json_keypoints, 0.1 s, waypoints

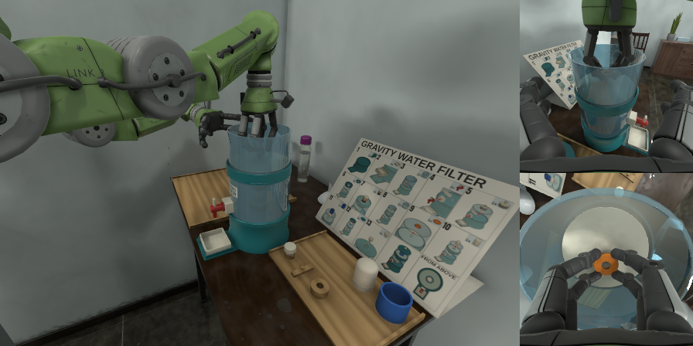R 532 -23 277, 0 0 -100, -96 -28 0, 12, tips 19 -14 145, 18 14 145, -18 15 145, -18 -15 145. L 522 80 294, 12 -98 -17, -99 -12 0, 126, tips 19 92 135, 18 -92 135, -18 -92 135, -18 92 135. Base. Camera 160 -473 471, 58 70 -42, 77 -64 1
{"right": {"points": [531.9, -22.7, 396.9, 547.8, -18.2, 276.9, 516.8, -27.3, 276.8], "thumb": [19.0, -14.2, 145.3], "index": [18.4, 14.1, 145.5], "middle": [-18.4, 14.9, 145.4], "ring": [-18.4, -15.2, 145.4]}, "left": {"points": [507.7, 197.5, 315.1, 449.4, 71.4, 294.2, 594.4, 88.9, 294.7], "thumb": [18.6, 92.3, 134.6], "index": [18.4, -91.9, 135.1], "middle": [-18.4, -92.2, 134.7], "ring": [-18.4, 91.8, 134.8]}, "base": [0.0, 0.0, 0.000]}

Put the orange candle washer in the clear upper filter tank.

{"right": {"points": [532.2, -22.4, 396.8, 542.1, -19.7, 276.8, 523.0, -25.4, 276.8], "thumb": [17.5, -3.3, 140.4], "index": [20.4, -1.7, 138.5], "middle": [-16.4, -0.9, 138.6], "ring": [-16.4, 1.9, 138.4]}, "left": {"points": [507.7, 197.6, 315.0, 449.4, 71.5, 294.2, 594.4, 89.0, 294.6], "thumb": [18.6, 92.2, 134.7], "index": [18.4, -92.4, 134.4], "middle": [-18.4, -92.3, 134.6], "ring": [-18.4, 92.3, 134.2]}, "base": [-0.1, 0.2, 0.000]}
